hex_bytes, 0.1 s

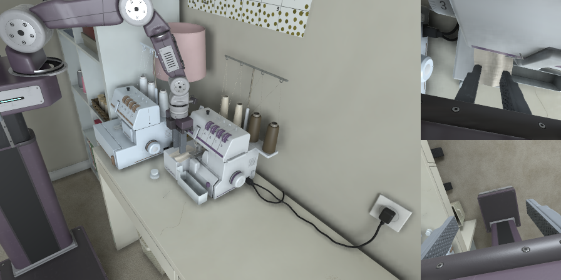R -397 235 363, 0 100 0, -78 0 -62, 110. L -85 604 840, 0 100 0, 62 0 -78, 32. Camera 740, 3 56 83, 100 -6 0

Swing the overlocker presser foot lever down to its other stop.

7FE8077FF80080080000080B7A56F0800800800D57
